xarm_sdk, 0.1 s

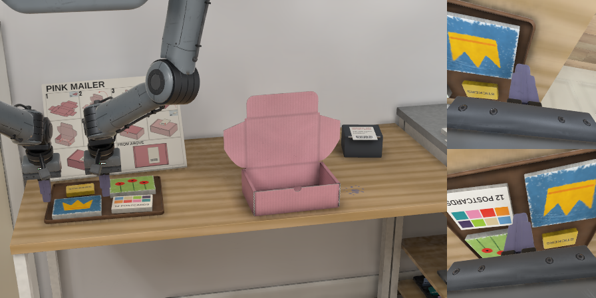R 289 23 795, 21 1 -98, -7 100 0, 0. L 277 181 795, 20 2 -98, -7 100 0, 0. Base. Camera -1425 -164 1585, 93 -8 -37, -9 -100 -2
right.set_servo_cartesian([288.8, 22.7, 794.8, 180.0, 12.1, -176.0])
right.set_gripper_position(0)
left.set_servo_cartesian([276.6, 180.7, 794.7, 179.7, 11.8, -176.0])
left.set_gripper_position(0)
base.move(0.0, 0.0, 0.0)

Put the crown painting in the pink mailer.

right.set_servo_cartesian([288.8, 22.7, 793.8, 180.0, 12.1, -176.0])
left.set_servo_cartesian([276.6, 180.7, 793.7, 179.8, 11.8, -176.0])
left.set_gripper_position(4)
